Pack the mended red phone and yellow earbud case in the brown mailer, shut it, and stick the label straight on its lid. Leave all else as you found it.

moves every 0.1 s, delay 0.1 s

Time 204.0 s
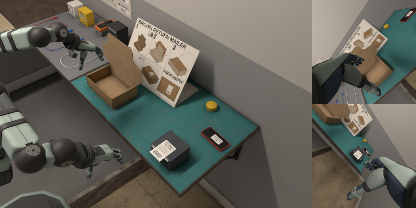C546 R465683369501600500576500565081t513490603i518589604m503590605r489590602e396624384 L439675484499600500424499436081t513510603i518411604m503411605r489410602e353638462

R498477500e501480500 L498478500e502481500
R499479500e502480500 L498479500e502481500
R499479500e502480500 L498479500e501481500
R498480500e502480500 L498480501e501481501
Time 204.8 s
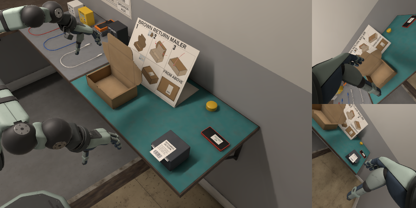C546 R465665369501600500576500565081t513490603i518589604m503590605r489590602e396606384 L439657484499600500424499435081t513510603i518411604m503411605r489410602e353620462

R498480500e502480501 L498480500e501481501
R499480500e502480500 L498480500e501481501
R499478500e501480500 L498479500e502481500
R498478500e501480500 L498478500e502481500
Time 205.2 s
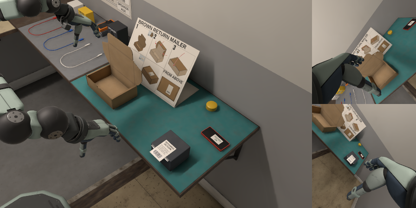C546 R465656369501600500576500565081t513490603i518589604m503590605r489590602e396597384 L440647484499600500424499436081t513510603i518411604m503411605r489410602e353610462

R498478500e501480500 L498478500e501481499
R498480500e502481501 L498481500e501481500
R498484500e503481502 L497485500e500481503
R498489500e503485502 L497489500e500485504
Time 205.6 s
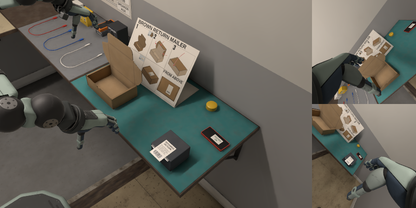C546 R465647369501600500576500565081t513490603i518589604m503590605r489590602e396588384 L439639484499600500424499436081t513510603i518411604m503411605r489410602e353601462

R498494501e502492501 L498493501e501493502
Re502499500
L498499500
hold
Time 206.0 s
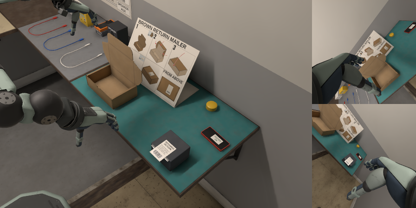C546 R465646369500600500576500565081t513490603i518589604m503590605r489590602e397586384 L440638484499600500424499436081t513510603i518411604m503411605r489410602e353599463

hold
hold
R498498500 B502499502
B509496507
B519491514
